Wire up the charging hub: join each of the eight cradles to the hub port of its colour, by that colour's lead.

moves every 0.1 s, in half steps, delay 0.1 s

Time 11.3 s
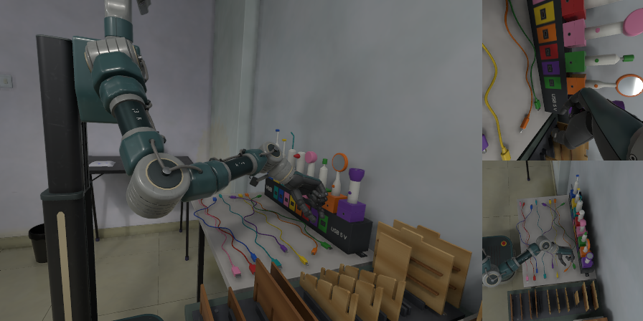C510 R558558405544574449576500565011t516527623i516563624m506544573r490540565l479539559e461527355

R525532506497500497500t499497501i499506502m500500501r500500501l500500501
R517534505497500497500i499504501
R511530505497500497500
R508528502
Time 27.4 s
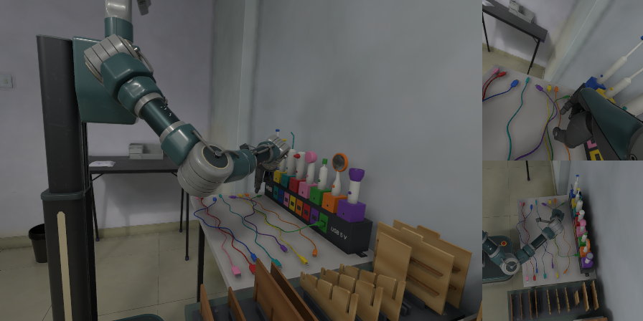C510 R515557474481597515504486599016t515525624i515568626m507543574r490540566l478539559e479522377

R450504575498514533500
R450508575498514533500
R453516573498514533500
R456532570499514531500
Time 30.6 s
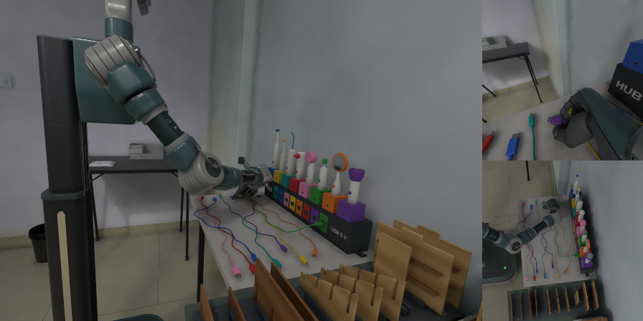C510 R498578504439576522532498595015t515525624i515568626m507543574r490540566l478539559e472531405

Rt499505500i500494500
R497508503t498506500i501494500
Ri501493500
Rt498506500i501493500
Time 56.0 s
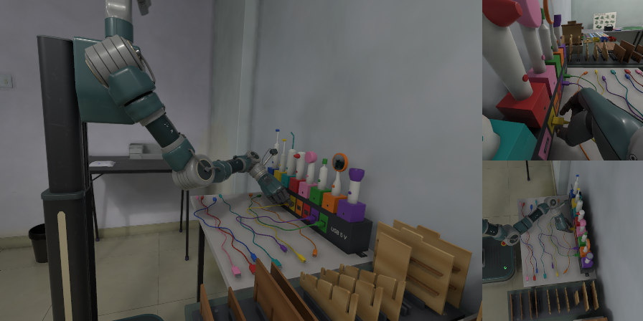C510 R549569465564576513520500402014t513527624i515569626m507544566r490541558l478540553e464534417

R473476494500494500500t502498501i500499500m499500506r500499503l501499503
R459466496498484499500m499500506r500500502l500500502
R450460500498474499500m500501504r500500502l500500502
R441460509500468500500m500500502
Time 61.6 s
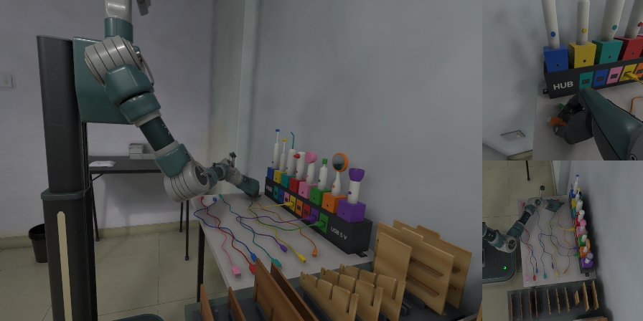C510 R516574512513575565599497484004t516531625i516557626m506543568r490540561l479540554e463538404

R496410480505526489500i501494498m500500497l500501499e496502501
R497400476505530489500t501508498i501493498m500501498l500501499e495502509
R498398472505530489500t501509497i501491497m500501498r499501499l500501499e494502513
R497400468503530489500t501510497i501490497l500501499e497500516
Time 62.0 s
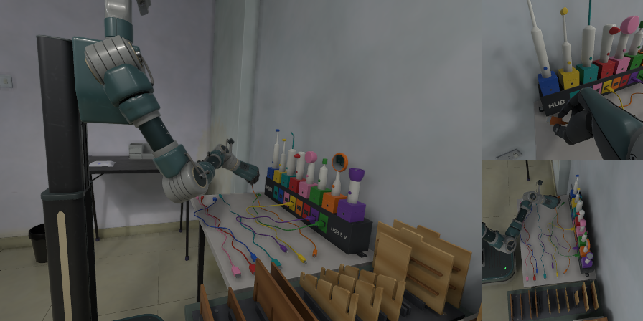C510 R517554507531571563593491465005t516531624i516558626m506544565r490541558l479540553e461538405

R498402460503530490500t501511497i502489496m500500498r500501498l500501499e499498516
R496408451502530492500t501512497i502488496e500498513
R495434432502530494500r500501499e497502495
R494460415502530494500m500501499e492508477
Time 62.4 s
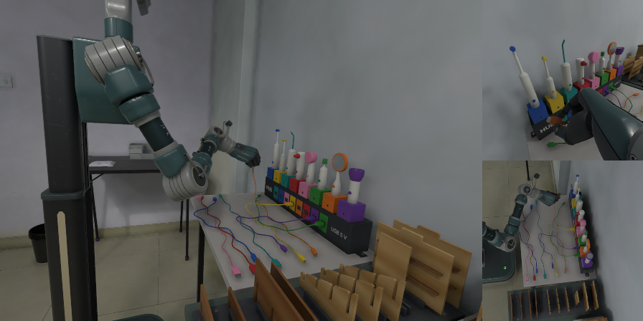C510 R517534496548567556583487446005t516531624i516558626m507544563r490542556l478542551e461539406

R498488403501530496500e487510461
R505506399500530500500e485510454
R521516402499532502500e489508455
R534520408499532504500e493504460
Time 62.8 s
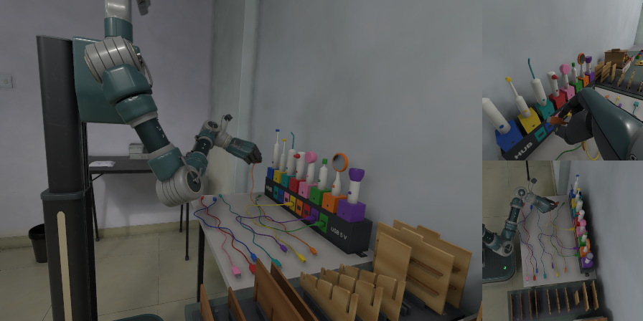C510 R518533475560566545569487428005t516531624i516558626m507545563r490543556l478542551e458541396

R547528420501530504500e497500470
R556540431502530507500t501508498i501492498l500500499e499500481
R559558449502530509500t502505499i501495499m500499501l501500500
R558574467503530511500t501505499i501494498m500499502r500500501l501499501
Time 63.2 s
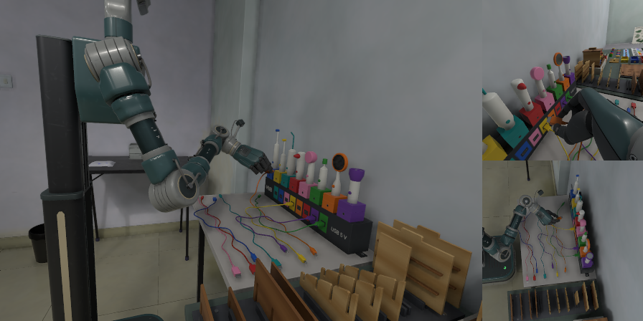C510 R530540457566569531551490415005t517531624i516559626m507545563r490543556l478542551e458541392

R553584483505530512500t500507498i501493497m500499503r500499502l501499502
R551586490505530510500t500508498i501492497m500500502e507496540
R543578494505526510500t500510497i501491497m500501500r500500499l500501500e513492541
R537566496506522508500t500510497i501490497m500500498l500501499e511492539
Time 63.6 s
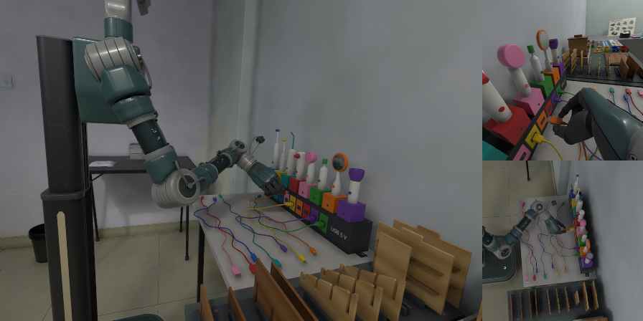C510 R542559453565573519531497405005t518531624i516558626m507544565r490542558l479541553e458541400

R521548498503514505500t500511497i502488497m500500498r500501498
R513528500t500511497i502487496l500500499
R504512501500500500500t500510497i502489496
R500504500t500506499i501493498
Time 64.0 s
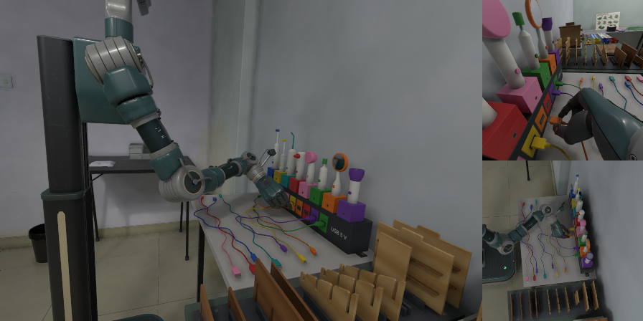C510 R547568452564575515523500403005t518532624i516558626m507545563r490543556l478542551e459540404

Rt500505499i501495498m500500501r500500501l501500501
Rm500500502r500499502l501499502
Rt500507498i501493498m500500503
R503498503500494500500t500509497i501491497m500500501
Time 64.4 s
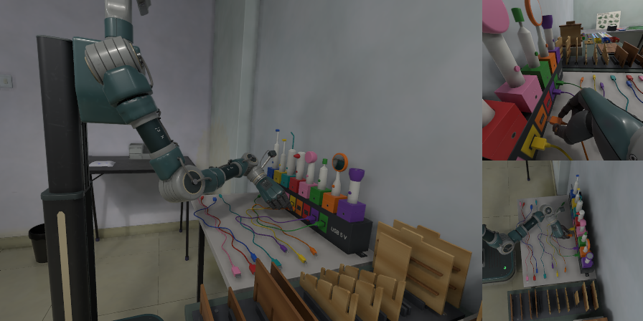C510 R547569452564575516524500403005t517531625i516558626m507545565r490542558l479541553e459540404

R509498505500488500500m500500499r500501499l500501499
R513498504500490500500
R511500505t500509498m500500498r500501498
R508500507l500500499
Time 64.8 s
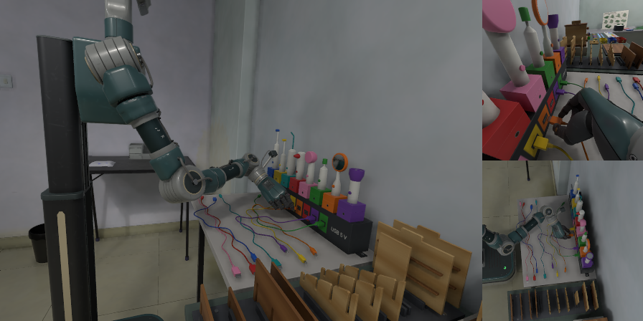C510 R549569453563575519529500404005t518531624i516558626m507545565r490543557l478541552e460540403

R507498506
hold
R502498501t500510497i501490497
Rt501512496i502488496
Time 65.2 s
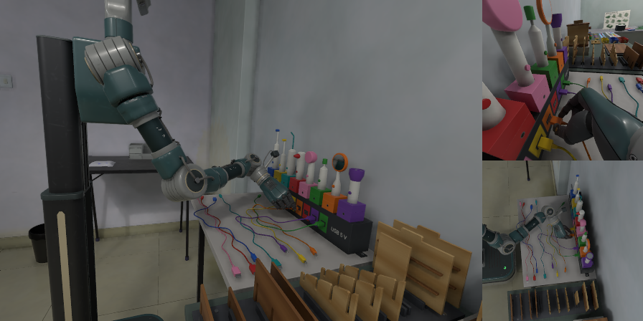C510 R551569453563575519529500404005t517531624i516558626m507545563r490543556l478541551e461539404

Rt501514496i502486495
Rt501517495i503482494
R503498503t503525491i505474489
R505498506501502498500t503529488i506471486
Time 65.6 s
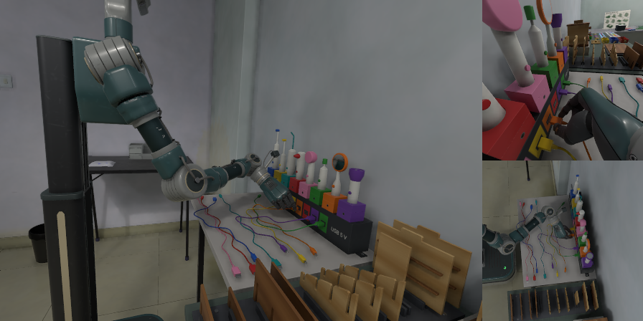C510 R551569453563575519529500404004t517532624i516558626m507545563r490543556l478541551e461539404

R506500508501504498500i506471485
R507500511500504500500t504528488
R508500509
hold
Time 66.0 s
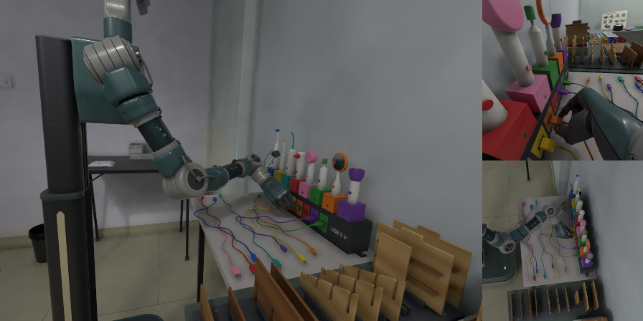C510 R551569454563575517527500404003t516533624i516558626m507545563r490543556l478541551e462538406

R505498506501500498500
hold
hold
R508500507
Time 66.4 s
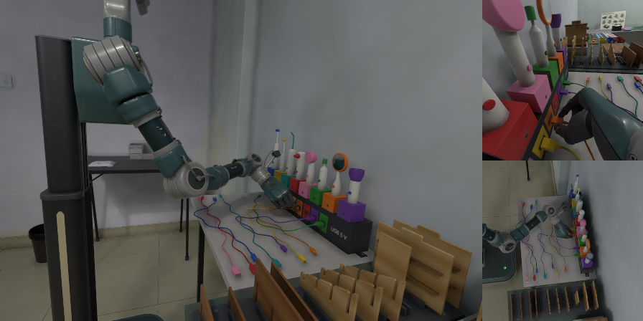C510 R551569454563575517526500404003t516533624i516558626m507545563r490543556l478541551e462538407

R514500510501502498500
R515498513501504498500
R515498513500504500500
R517500513500504500500t506526489
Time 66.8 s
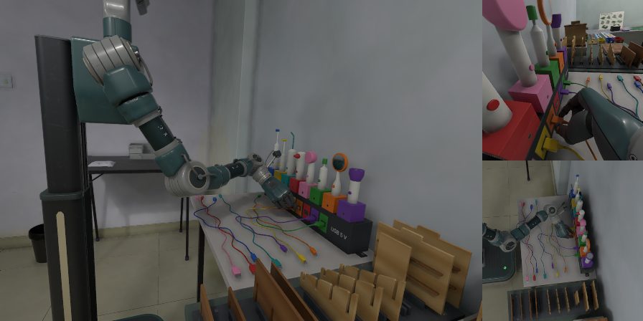C510 R552569455564575515524499403002t515534623i516559626m507545563r490543556l478541551e463537409

R518500518502504499500
Rt504525490i506468485
hold
R515500513501498498500
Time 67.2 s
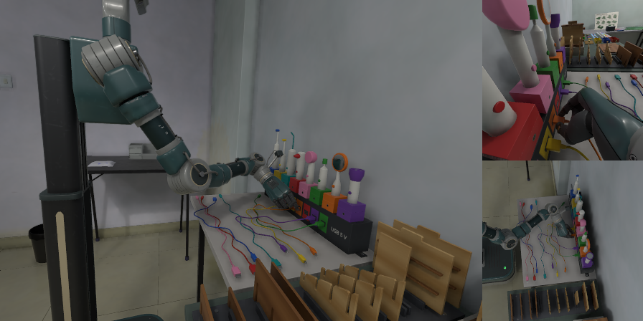C510 R553569455564576514521500402001t512536623i515561626m507545563r490543556l478541551e464536411

hold
R512502510t505518493i505474489
R504500501t502506498i501491497
R496500493t500499500i500501500
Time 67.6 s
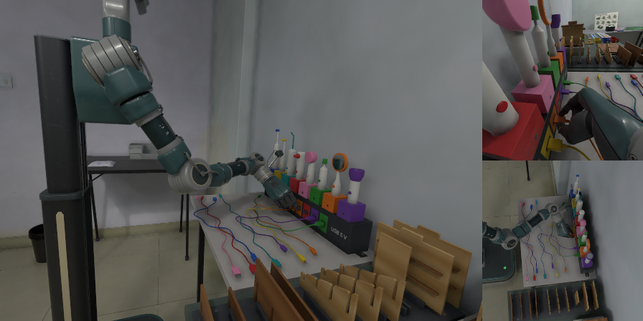C510 R553569455564576514521500402001t511537622i515562627m507545563r490543556l478541551e464536411

R497500491t500498500
Rt500499500i500501500
Rt501499500i500502500
Rt501495500i499506499m500500502r500499501l500499501
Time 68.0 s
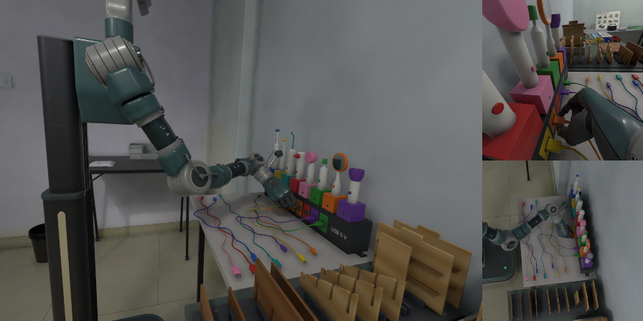C510 R553569455564575515522500402005t511533623i515563627m507545563r490543556l478541551e463537409

Rt503491501i500506499m500499505r500498504l501498503
R496498501t504490501i500504499m500499504r500499503l501498505
R486488498498498499500t503495501i500501500m499499507r500499507
R477478493496496501500t501500501m499500506e499502481
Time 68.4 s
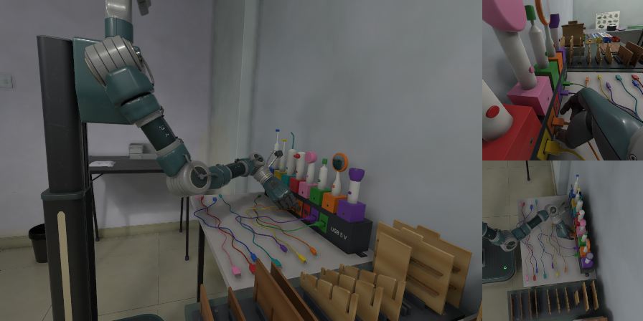C510 R553568454564575514522500402017t514524624i515569625m507544568r490541560l479539555e462538408

R472474488490490505500i500499500m500500502r500499505l500500502
R474472484483484509500m500500502
R471472479478478512500t500501500m500500502l500500502
R468470474477476514500
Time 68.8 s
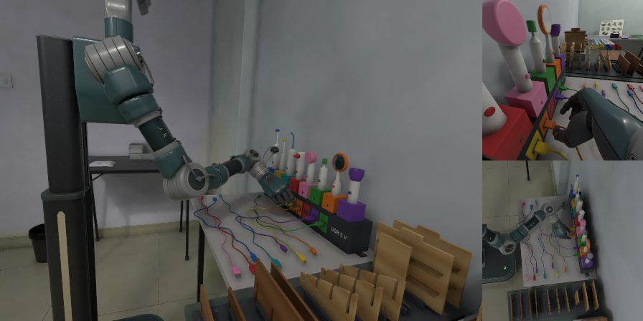C510 R547563451559580513531492405016t515525625i515569626m506543572r490540566l479539557e462538401

R470474468475476513500l500500502
R471478464476474511500
R475484459475474513500
R478490456475476513500
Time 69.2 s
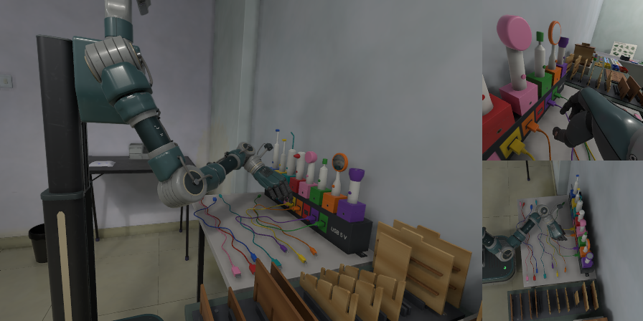C510 R541558443549587508550480416016t515525624i515569626m506543574r490540566l478539560e462538389

R482494455475476513500e508486438
R482498455475474513500e508482433
R485500454475474513500
R485502454477476514500
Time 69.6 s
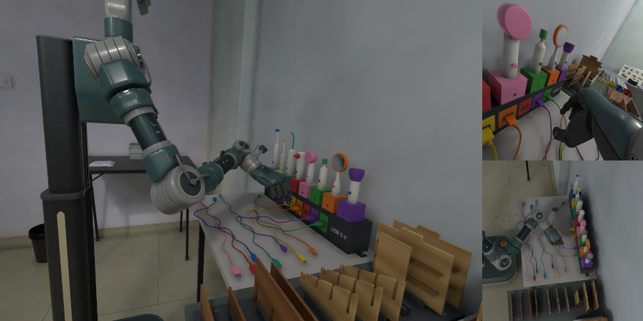C510 R537557434540591500565472429016t515525624i515569626m506543574r490540566l478539560e463536378

R487500452478476512500
R487500452476474511500
R485504452475474513500
R485504452475476513500
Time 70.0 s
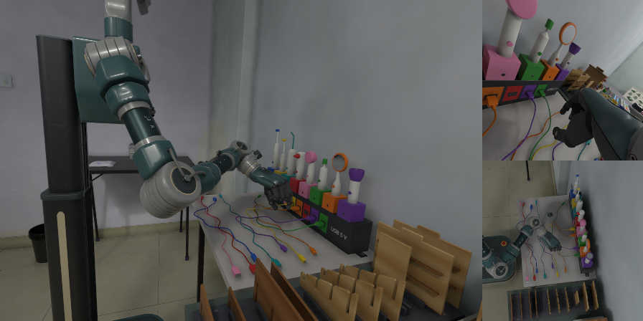C510 R534558423532594491580468449016t515525624i515569626m506543574r490540566l478539560e463531365

R485502454475476513500
R485502454475476513500e501460442
R485504454477476514500
R485502452477476514500
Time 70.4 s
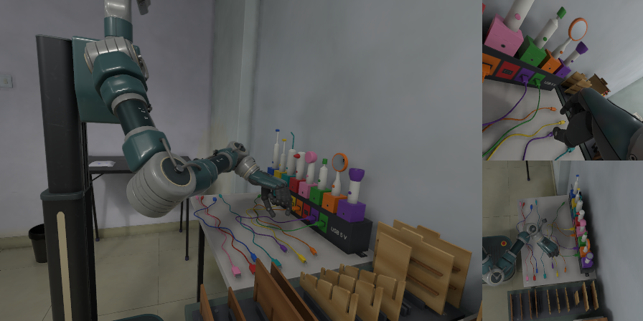C510 R531559412526594478590469471016t515525624i515569626m506543574r490540566l478539560e462524353

R485502454475474513500
R485502454475474513500
R485504454478474512500
R485508454478476512500
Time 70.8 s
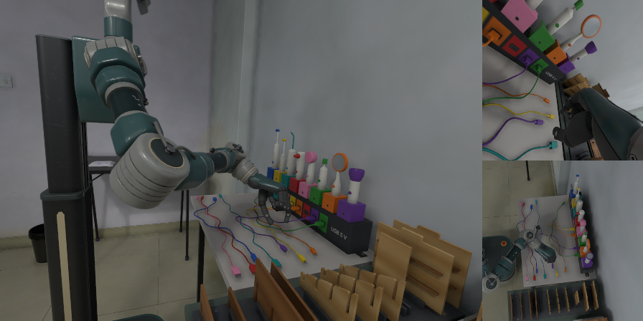C510 R528560400521591464597476497016t515525624i515569626m506543574r490540566l478539560e461513339

R485514454475476513500
R488518457475474513500
R491526462475474513500
R493534469478476512500
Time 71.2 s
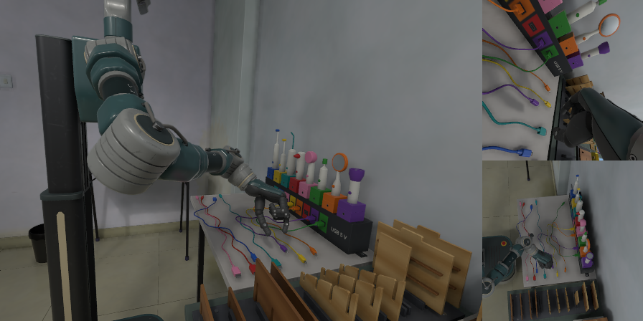C510 R526562390521586453598486517016t515525624i515569626m506543574r490540566l478539560e459506334

R494538477480478511500
R498534487483482509500
R499530496490490505500
R501524502496496501500
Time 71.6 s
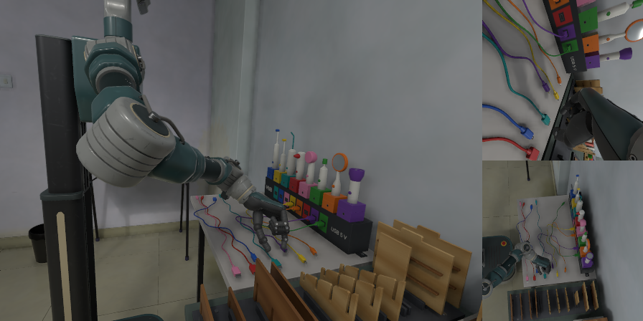C510 R525571384522579443594499534016t515525624i515569626m506543574r490540566l478539560e459505332

R499514502
R498502501500500500500
R498498501
hold
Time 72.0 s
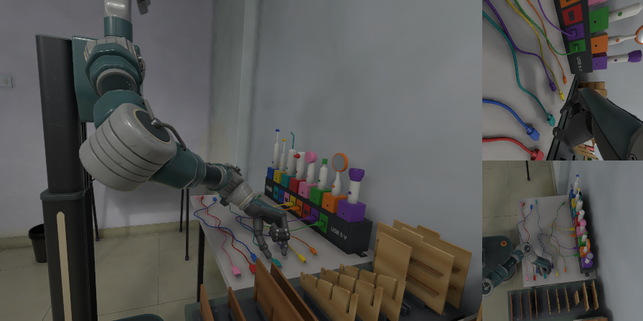C510 R525573384522579442594499535016t515525624i515569626m506543574r490540566l478539560e459506333

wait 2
R498500501
R499506502
R499510504
R499510504
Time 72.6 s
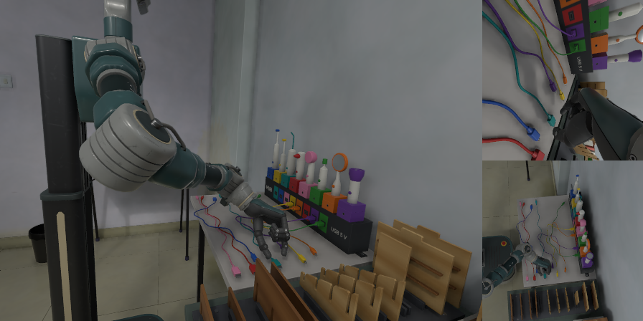C510 R526574385522579442594499535016t515525624i515569626m506543574r490540566l478539560e459507333

R498510501500502500500
R498510501
R498510501
R498508501e504498499
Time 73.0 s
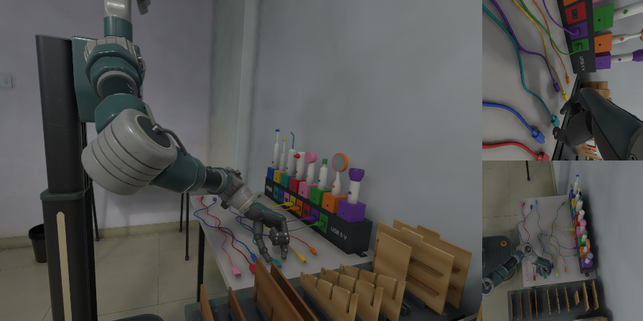C510 R526577385522579442594499534016t515525624i515569626m506543574r490540566l478539560e458508334

R498508501
R498506499
R498506499
R498506499
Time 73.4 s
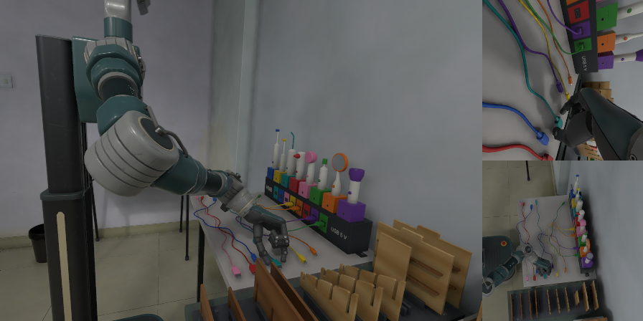C510 R526578385522579442594499534015t514525624i515569625m506543574r490540566l478539560e459508334

R498498501t501500500
hold
hold
hold
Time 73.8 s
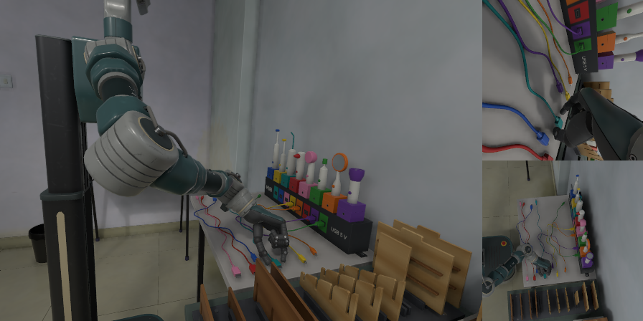C510 R526578385522579442594499534015t515525624i515569625m506543574r490540566l478539560e459508334

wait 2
R496502499t500505500i500495500
R496502499499498502500
R496502499t500505500i500494500
Rt501505500i501493500
Rt500504500i501492500
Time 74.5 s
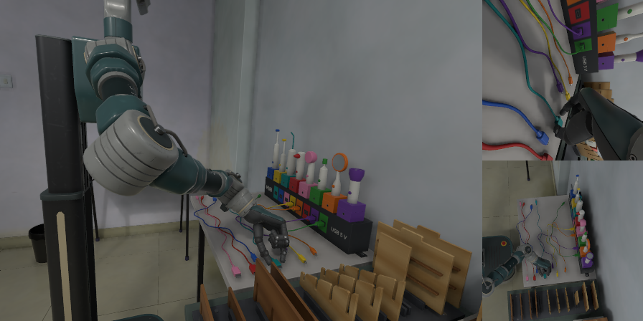C510 R526578385522579442594500535009t515530624i515566626m506543574r490540566l478539560e459508334

Rt500504500i501491499
Rt500504500i501490499
Rt500503499i501493498
Rt501507498i502490497m500500499r500500499l501500499
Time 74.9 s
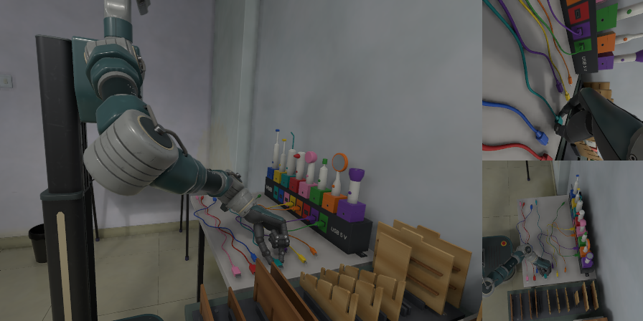C510 R526578385522579442594500535004t515533625i515561627m506543574r490540566l478539560e459508334

R494502500t501512496i502486495m500500497r500500497l501500497
R491488503
R487468509t501513496i502485495m500500497r500500497l501500497
R483444514500492506500t501509498i502489497m500500497r500500497
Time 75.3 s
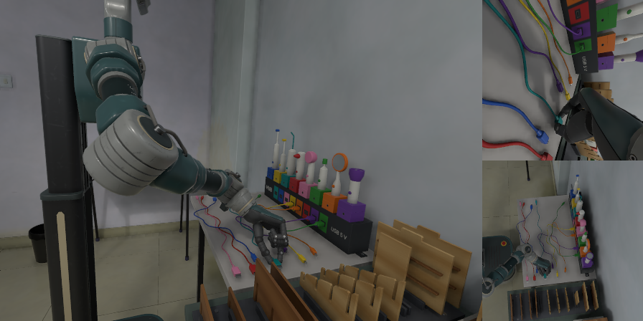C510 R525577385522579442594500535003t515533624i515560626m506543571r491540563l479539557e459507333

R479428521502480513500t500506499i501492498m500500497l500500498
R478414525504474516500t501507498m500500497r500501497l500501498
R479408529505472518500t501508498m500500497
R478406537504470520500t501510497i501491497m500501498l500501499
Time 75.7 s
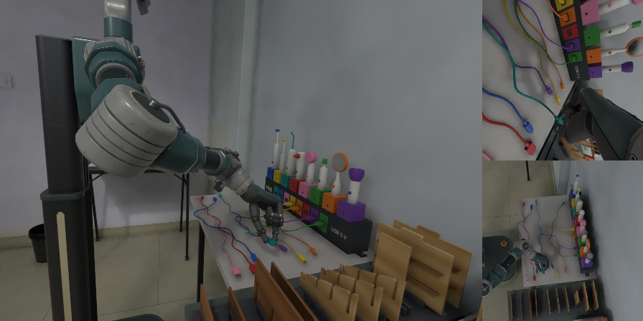C510 R521563389522581446588506547004t515532625i515560626m506544568r491540560l479539555e460498329

R480406544502468520500t501511497i501490497m500501498r499501499l500501499
R484408552501468519500t502512496i502489496m500501498r499501498l500501498
R490414562499468516500t501513496i502487496m500500497
R496428576500468515500t501514496i502486496m500500498r500501498
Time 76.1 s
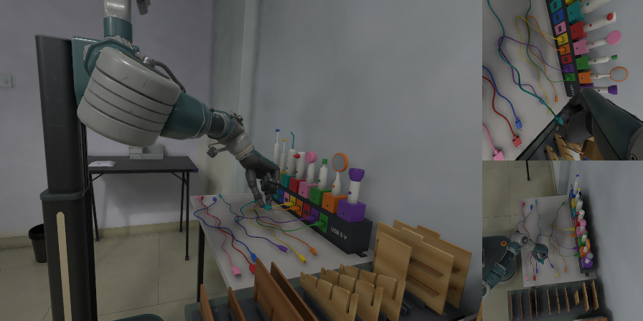C510 R517541400523585453571518568004t515533625i515560626m506545565r490541558l479541552e465489328

R505444587498468514500t501511497i502488496l500501499e557526553
R515466594497468511500t501507498i501491497r500501499
R522486601498468508500t501506498i501493498m500500501r500501501l500500501
R521502603499468504500t501508498i501492498m500499502r500500502
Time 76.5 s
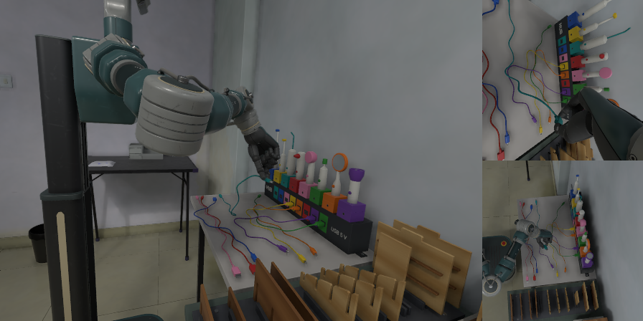C510 R519531416525587457553525581004t515533625i515560626m507545563r490542556l478542551e475495339

R519506602499468502500t501510497i501491497
R514510600500468500500i502490497r499500500
R509510603503468497500t501511497i502488497m500501499r500501499l500500499
R500510602506468495500t501512496i502487496m500501498r500501498
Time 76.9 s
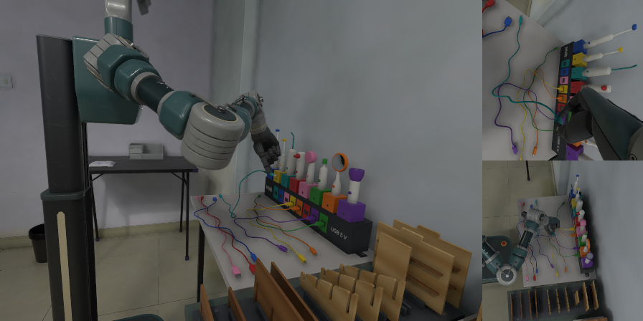C510 R524533441534587464528527592004t515533624i516560626m507544565r490542558l478542553e487503361

R494510603506468493500t502513496i502486495
R488512601507468492500
R485518600509466490500m500500499
R489534593511466491500t501513496i502487496l500500499
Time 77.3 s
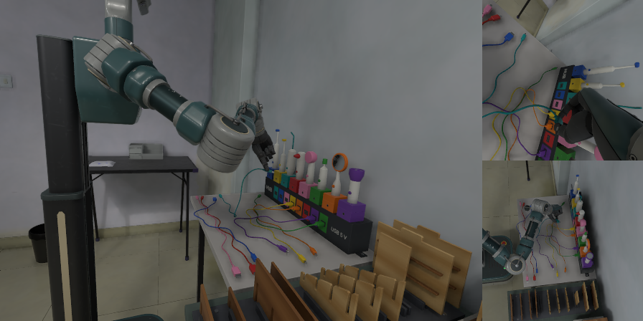C510 R524535464545586477506522597004t516533624i516559626m507545563r490543557l478542552e490507375

R495552584514468489500
R505566573516468490500
R513574562517468491500
R518580551519468491500
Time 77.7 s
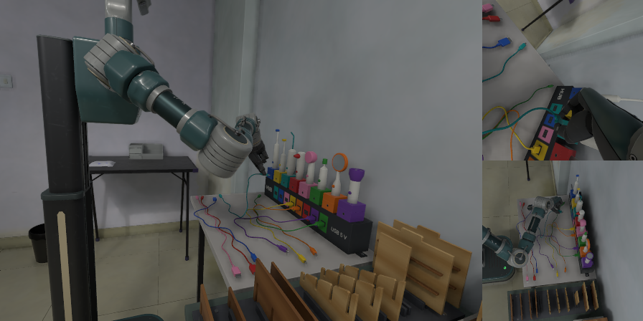C510 R524545481554584495486514598004t515533624i515560626m507545563r490543556l478542551e489512381

R520584544519470491500
R521576534517474493500
R520564525514478494500
R514546515509488497500
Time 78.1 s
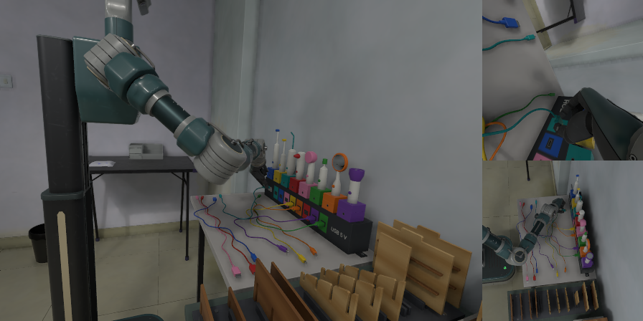C510 R529563492557580520463503593004t515533624i515560626m507545563r490543556l478542551e486517385

R508528509t501511497i502488496r500500499
R503512505t501507498i501492498
Rt501506498i501493498m500500502r500499501l501500502
Rt501507498m500499503r500499502l501499502
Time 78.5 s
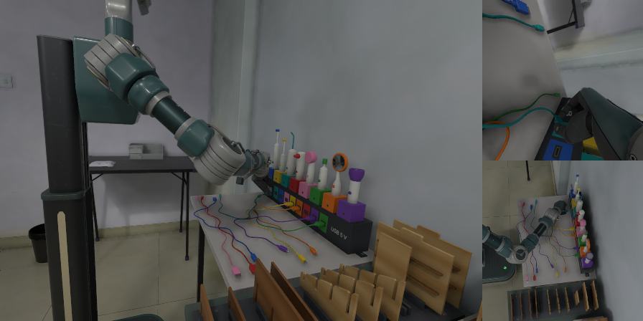C510 R532569494557579524460501592004t515533624i515560626m507545563r490543556l478542551e486518386

Rr500499503l501499502
Rt501509498i501491498m500500502
R507498506499500504500t501511497i501490497m500501500r499500500
R516494511500498506500i502489497m500501499r500501499l500501499e518482518
R516494511m500500498r500501498
